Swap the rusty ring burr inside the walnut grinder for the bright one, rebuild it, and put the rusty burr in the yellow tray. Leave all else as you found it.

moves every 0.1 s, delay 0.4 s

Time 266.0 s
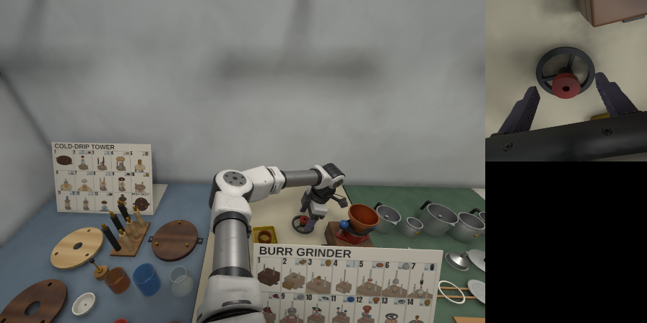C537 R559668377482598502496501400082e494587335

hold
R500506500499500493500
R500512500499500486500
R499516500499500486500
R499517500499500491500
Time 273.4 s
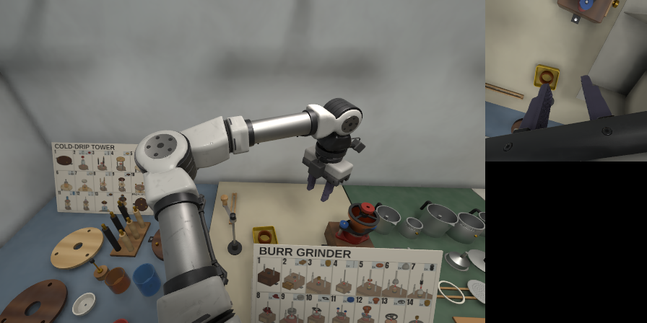C537 R546608353501600501560500420040e462556322

R447512501500481500500
R447514500500481500500
R448516500500482500500
R453517501500482501500
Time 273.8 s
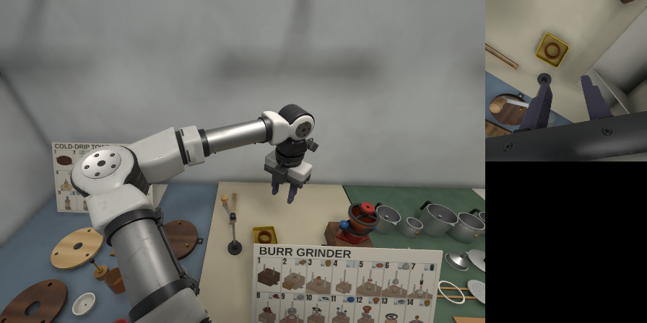C537 R523612354500600500580500440040e444557310

R460518501499482501500e481510478
R475516500500484500500
R487513500500487500500
R495507500
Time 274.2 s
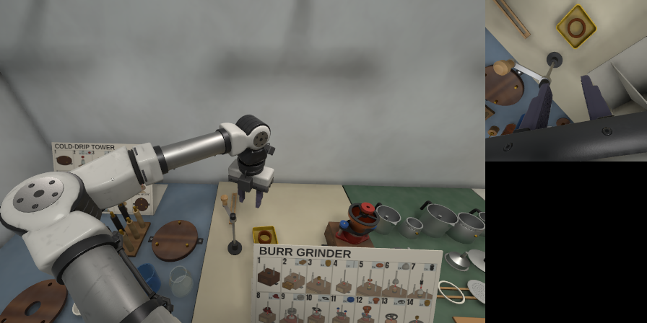C537 R501618354500600500594500465040e431560297

R498502500500498500500
R500500500
hold
R500502500
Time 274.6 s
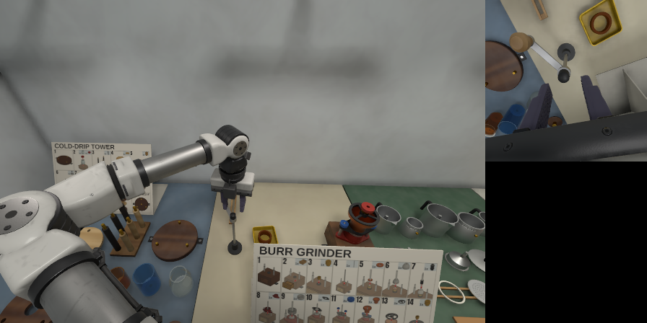C537 R493624354500600500598500482040e427563293

R500511501
R499520501
R499521501
R500518500
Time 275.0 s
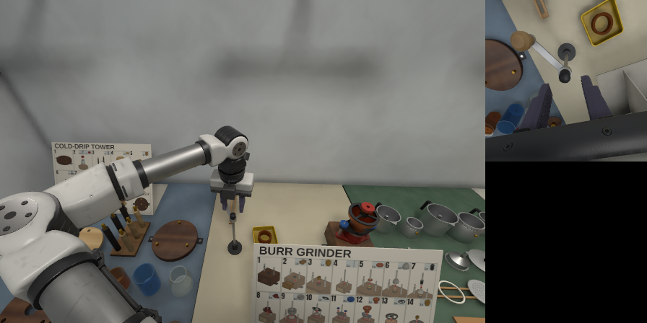C537 R493624354500600500599500483040e427563293

R500510500
hold
hold
R500500500500500500460
